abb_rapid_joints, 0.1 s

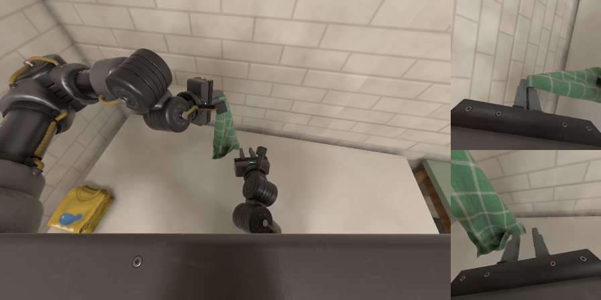R joints -2 -1 -52 126 69 -44 -37, 464 -79 1027, 90 8 -44, 9 -100 0, 26. L joints 83 21 -76 133 -84 -62 75, 534 22 1236, 79 -47 -40, -39 12 -91, 2. Torso joints 890. Base. Head 0 57. Camera 120 0 1572, 54 0 -84, 0 -100 0
T_ROB_R: MoveAbsJ [-1.9,-0.6,-52.5,125.7,69.0,-43.6,-37.5], vmax, fine, tool0;
T_ROB_R: g_MoveTo 25.8;
T_ROB_L: MoveAbsJ [83.4,20.8,-76.3,133.4,-83.7,-61.9,75.2], vmax, fine, tool0;
T_ROB_L: g_MoveTo 1.8;
Set_torso [889.7];
Set_base [0.0,0.0,0.0];
Set_head [0.1,57.2];

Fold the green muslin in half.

T_ROB_R: MoveAbsJ [-1.9,-0.3,-52.5,125.5,68.7,-43.6,-36.9], vmax, fine, tool0;
T_ROB_L: MoveAbsJ [83.6,20.8,-77.4,131.3,-79.7,-62.3,71.7], vmax, fine, tool0;
T_ROB_L: g_MoveTo 0.3;
Set_torso [891.0];
